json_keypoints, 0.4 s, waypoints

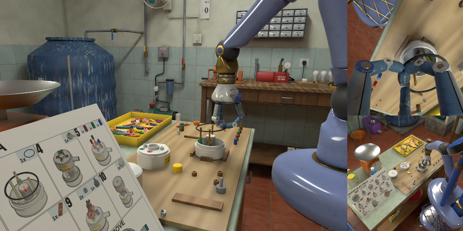R 403 43 118, -3 1 -100, 93 36 -2, 2, tips 0 -12 132, 6 4 132, -6 4 133. Base. Camera 18 804 371, 60 -76 -25, -78 -62 1
{"arm": {"points": [407.0, 40.9, 238.2, 392.9, 38.7, 118.6, 413.4, 46.5, 118.0], "thumb": [0.0, -12.0, 132.1], "index": [6.1, 4.0, 132.2], "middle": [-6.4, 3.8, 132.7]}, "base": [0.0, 0.0, 0.000]}

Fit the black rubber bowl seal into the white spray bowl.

{"arm": {"points": [408.5, 40.8, 201.6, 393.9, 38.5, 82.0, 412.6, 45.6, 81.3], "thumb": [0.0, -8.8, 130.3], "index": [1.9, 1.1, 128.8], "middle": [-1.6, 0.7, 129.0]}, "base": [0.0, 0.2, 0.000]}
